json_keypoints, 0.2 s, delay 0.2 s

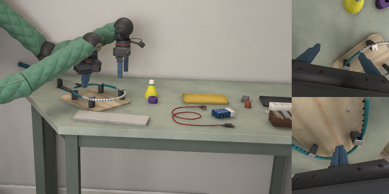R 698 146 868, -24 20 -95, -65 -76 0, 0. L 842 279 903, 0 0 -100, 0 -100 0, 110. Camera 1249 -1552 1388, -15 94 -31, 99 17 3
{"right": {"points": [726.5, 122.2, 981.6, 704.5, 154.0, 867.6, 691.2, 138.4, 867.7]}, "left": {"points": [842.5, 278.8, 1022.8, 842.2, 213.8, 902.8, 842.3, 343.8, 902.9]}}

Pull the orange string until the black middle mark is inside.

{"right": {"points": [725.5, 122.7, 981.3, 717.3, 169.3, 866.9, 678.0, 123.4, 867.0]}, "left": {"points": [842.4, 278.7, 1022.7, 842.3, 213.9, 902.6, 842.3, 343.9, 902.8]}}
